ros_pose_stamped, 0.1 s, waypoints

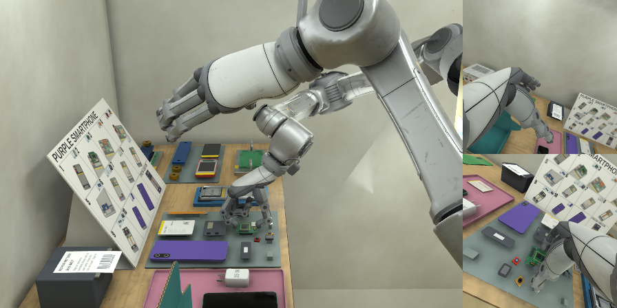R 559 -172 19, 3 12 -99, 100 -5 2, 25, tips 15 22 122, 17 78 124, 7 47 81, -11 44 71. L 612 264 441, 33 -71 -62, -89 -45 5, 104, tips 9 10 133, 25 -112 135, 7 -113 135, -11 -113 131. Base. Camera 580 985 653, 1 -93 -36, -100 1 -4
right_pose: {position: {x: 0.5592, y: -0.1718, z: 0.0187}, orientation: {x: -0.723, y: -0.688, z: -0.052, w: 0.035}}
right_gripper: {position: 0.0248}
right_thumb: {thumb_x: 0.0149, thumb_y: 0.0215, thumb_z: 0.1224}
right_index: {index_x: 0.0168, index_y: 0.0780, index_z: 0.1239}
right_middle: {middle_x: 0.0068, middle_y: 0.0470, middle_z: 0.0805}
right_ring: {ring_x: -0.0107, ring_y: 0.0437, ring_z: 0.0710}
left_pose: {position: {x: 0.6119, y: 0.2643, z: 0.4415}, orientation: {x: 0.773, y: -0.462, z: 0.358, w: 0.246}}
left_gripper: {position: 0.1037}
left_thumb: {thumb_x: 0.0088, thumb_y: 0.0099, thumb_z: 0.1331}
left_index: {index_x: 0.0249, index_y: -0.1125, index_z: 0.1348}
left_middle: {middle_x: 0.0065, middle_y: -0.1125, middle_z: 0.1353}
left_ring: {ring_x: -0.0114, ring_y: -0.1133, ring_z: 0.1313}
base: {forward: 0.0000, left: 0.0000, turn_left: 0.000}

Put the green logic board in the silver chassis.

right_pose: {position: {x: 0.5592, y: -0.1718, z: 0.0187}, orientation: {x: -0.723, y: -0.689, z: -0.051, w: 0.032}}
right_gripper: {position: 0.0100}
right_thumb: {thumb_x: 0.0149, thumb_y: 0.0255, thumb_z: 0.1214}
right_index: {index_x: 0.0178, index_y: 0.0720, index_z: 0.1218}
right_middle: {middle_x: 0.0068, middle_y: 0.0470, middle_z: 0.0765}
right_ring: {ring_x: -0.0107, ring_y: 0.0437, ring_z: 0.0680}
left_pose: {position: {x: 0.6113, y: 0.2638, z: 0.4418}, orientation: {x: 0.773, y: -0.462, z: 0.358, w: 0.246}}
base: {forward: 0.0003, left: -0.0002, turn_left: 0.001}
